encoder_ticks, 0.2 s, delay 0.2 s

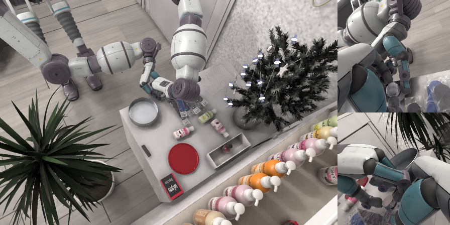R joints 69 -14 -78 76 -44 -107 165, 675 313 13, 90 23 -38, 25 -97 0, 9, tips 23 36 153, 24 76 155, 9 55 79. L joints 110 49 -91 82 112 -99 -126, 683 312 21, 0 -1 -100, 94 35 0, 17, tips 24 -33 133, 26 -84 135, 8 -55 92. Torso joints 294. Camera 1056 7 932, -28 29 -91, 52 85 11
2828,1887,1155,2913,1551,836,3921,9,23,36,153,24,76,155,9,55,79,3301,2603,1017,2985,3318,927,612,17,24,-33,133,26,-84,135,8,-55,92,294

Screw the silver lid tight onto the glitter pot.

2829,1886,1157,2912,1554,837,3916,0,24,62,144,28,49,145,9,55,78,3301,2602,1015,2989,3312,930,614,0,25,-43,130,28,-72,132,8,-54,89,294
